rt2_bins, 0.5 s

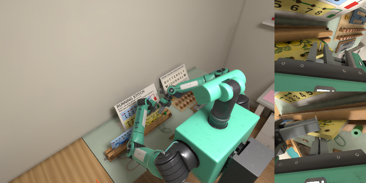R 567 -191 141, -1 62 -79, 0 -79 -62, 3. L 608 -181 144, 0 -61 -79, 1 -79 61, 18. Base. Camera -138 555 1279, 60 -45 -66, -63 -77 -5

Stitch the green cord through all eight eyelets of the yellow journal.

0 130 127 128 128 128 128 255 128 126 125 128 128 128 214 128 128 128
